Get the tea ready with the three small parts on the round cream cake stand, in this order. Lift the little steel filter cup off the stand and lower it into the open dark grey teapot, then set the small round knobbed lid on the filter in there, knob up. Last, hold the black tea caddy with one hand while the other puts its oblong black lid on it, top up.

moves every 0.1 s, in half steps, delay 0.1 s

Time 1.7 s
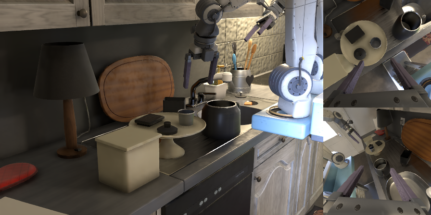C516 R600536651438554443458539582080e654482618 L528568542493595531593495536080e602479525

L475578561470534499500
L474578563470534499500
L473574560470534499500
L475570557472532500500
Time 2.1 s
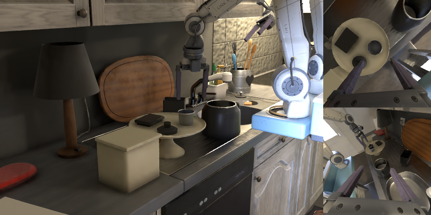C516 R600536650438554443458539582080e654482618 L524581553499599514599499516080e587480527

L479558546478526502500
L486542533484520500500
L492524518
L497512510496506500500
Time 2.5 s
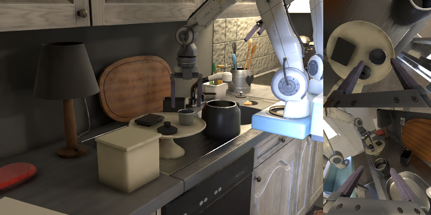C516 R600536651438554443458539582080e654482618 L521591560500600501600500501080e575483535

L498504503
hold
hold
hold
L501510503
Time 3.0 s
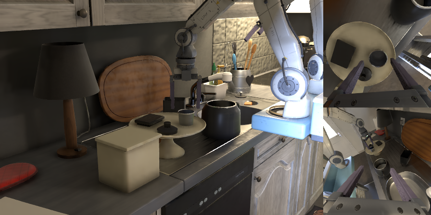C516 R600536651438554443458539582080e654482618 L520592561500600500600500500080e574484537

L504520505
L505532507
L504538505
L503536504
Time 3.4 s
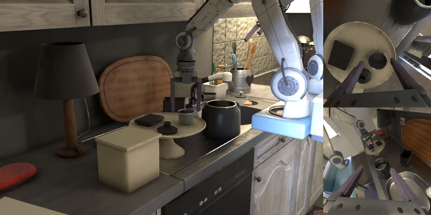C516 R600536651438554443458539582080e654482618 L521595562500600500600500500080e572485537

L502530501
L500518500
hold
hold
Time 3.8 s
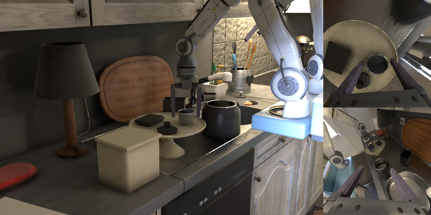C516 R600536651438554443458539582080e654482618 L521600562500600500600500500080e569486539

hold
L500500500500500500493
hold
L502500501500500500493
hold
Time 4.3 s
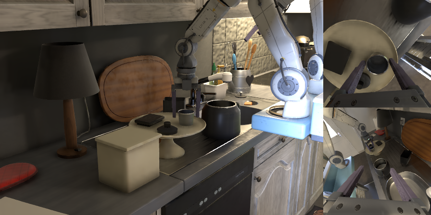C516 R600536651438554443458539582080e654482618 L521600562500600500600500500073e569486539

L500500500500500500493
L500498500
L500498500500500500493
hold
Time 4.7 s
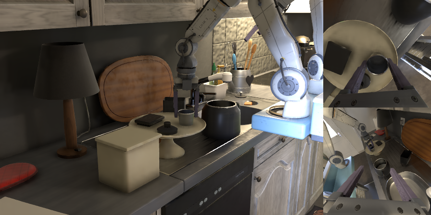C516 R600536651438554443458539582080e654482618 L521600562500600500600500500061e569486539

L500500500500500500493
hold
L500500500500500500493
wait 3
L500484500
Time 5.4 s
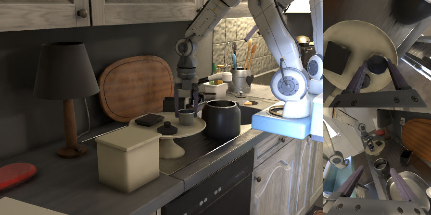C516 R600536651438554443458539582080e654482618 L521600562500600500600500500055e569486539

L503466504
L516446520
L534438542
L554448567
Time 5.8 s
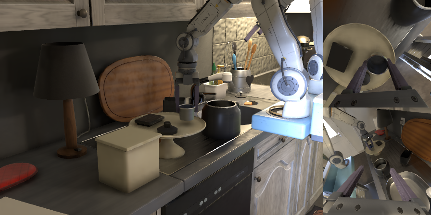C516 R600536650438554443458539582080e654482618 L522594564500600500600500500055e572485538

L573466587
L582484599
L588494605
L587500606
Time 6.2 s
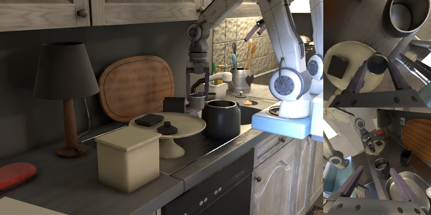C516 R600536651438554443458539582080e654482618 L536589580500600499600500500055e581483541

L586502608
L588502609
L587502606
L582502599
